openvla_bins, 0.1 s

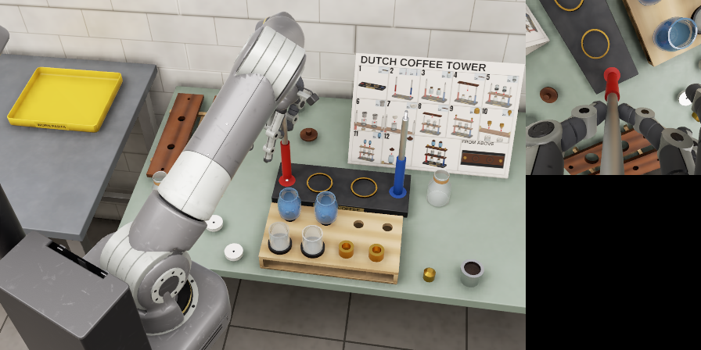R 51 -116 1774, 7 68 73, -66 58 -48, 9, tips 0 -19 175, 30 94 176, 0 14 177, -30 94 176. Base. Camera 1451, -7 -67 -74

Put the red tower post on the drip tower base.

127 128 129 128 128 128 0 128 128 128 128 128 128 128 128 128 128 128 128 128 128 128
